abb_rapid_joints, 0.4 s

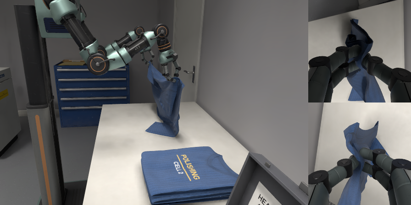R joints 24 10 98 9 -103 163, 590 -292 336, 33 -2 -94, -90 -32 -31, 0, tips 0 -7 145, 12 8 146, -12 8 146. L joints 23 10 100 11 -104 163, 582 285 337, 33 -1 -94, 89 -33 31, 0, tips 0 8 145, 12 -5 146, -12 -5 146. Torso joints 938. Base. Camera 254 -1328 559, 21 93 -31, 98 -22 2
T_ROB_R: MoveAbsJ [24.5,9.5,98.4,8.8,-103.4,162.8], vmax, fine, tool0;
T_ROB_R: g_MoveTo 0.0;
T_ROB_R: Set_thumb [0.0,-7.4,145.1];
T_ROB_R: Set_index [11.5,7.7,146.0];
T_ROB_R: Set_middle [-11.5,7.5,146.1];
T_ROB_L: MoveAbsJ [23.3,9.7,100.4,10.7,-104.2,162.5], vmax, fine, tool0;
T_ROB_L: g_MoveTo 0.0;
T_ROB_L: Set_thumb [0.0,8.4,145.2];
T_ROB_L: Set_index [11.5,-5.2,146.3];
T_ROB_L: Set_middle [-11.5,-4.9,146.0];
Set_torso [938.3];
Set_base [0.0,0.0,0.0];

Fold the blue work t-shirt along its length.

T_ROB_R: MoveAbsJ [25.6,10.6,103.8,9.7,-105.1,162.8], vmax, fine, tool0;
T_ROB_R: Set_thumb [0.0,19.6,128.4];
T_ROB_R: Set_index [11.5,-12.2,135.4];
T_ROB_R: Set_middle [-11.5,-13.6,134.9];
T_ROB_L: MoveAbsJ [25.4,10.7,104.0,11.9,-105.2,162.5], vmax, fine, tool0;
T_ROB_L: Set_thumb [0.0,-19.6,127.6];
T_ROB_L: Set_index [11.5,16.3,134.9];
T_ROB_L: Set_middle [-11.5,15.5,134.7];
Set_base [-0.1,0.0,0.0];
